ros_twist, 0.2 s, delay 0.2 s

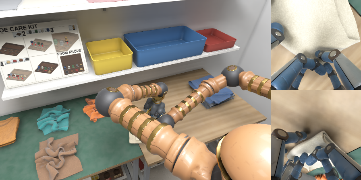R 588 168 26, 41 -6 -91, 31 95 8, 38, tips 0 -47 179, -21 0 142, -1 11 178, -48 0 179. L 737 121 26, 19 6 -98, 20 98 9, 38, tips 0 11 178, -21 0 142, 0 -47 179, -48 0 179. Base. Camera 25 507 920, 72 -27 -64, -35 -94 1

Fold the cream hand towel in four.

right_twist: {linear: {x: 0.000, y: 0.000, z: 0.000}, angular: {x: 0.00, y: 0.00, z: 0.00}}
right_gripper: {position: 0.040}
right_thumb: {thumb_x: 0.000, thumb_y: 0.000, thumb_z: 0.000}
right_index: {index_x: 0.000, index_y: 0.000, index_z: 0.000}
right_middle: {middle_x: 0.000, middle_y: 0.000, middle_z: 0.000}
right_ring: {ring_x: 0.000, ring_y: 0.000, ring_z: 0.000}
left_twist: {linear: {x: -0.004, y: 0.002, z: -0.005}, angular: {x: 0.00, y: 0.00, z: 0.00}}
left_gripper: {position: 0.038}
left_thumb: {thumb_x: 0.000, thumb_y: 0.000, thumb_z: 0.000}
left_index: {index_x: 0.000, index_y: 0.000, index_z: 0.000}
left_middle: {middle_x: 0.000, middle_y: 0.014, middle_z: 0.002}
left_ring: {ring_x: 0.000, ring_y: 0.000, ring_z: 0.000}
cmd_vel: {linear: {x: 0.000, y: 0.000}, angular: {z: 0.00}}
